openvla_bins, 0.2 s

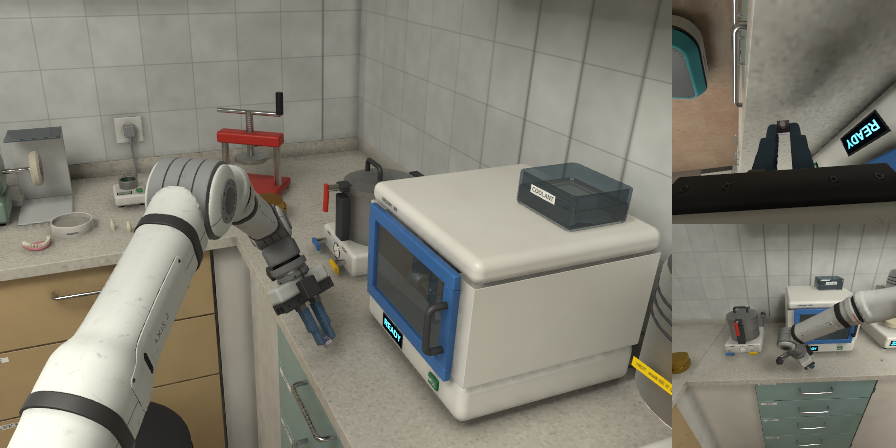R -22 206 1144, 45 89 2, 75 -40 53, 13. Camera 703, 1 -91 -41

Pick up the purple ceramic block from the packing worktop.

137 146 109 90 123 112 1
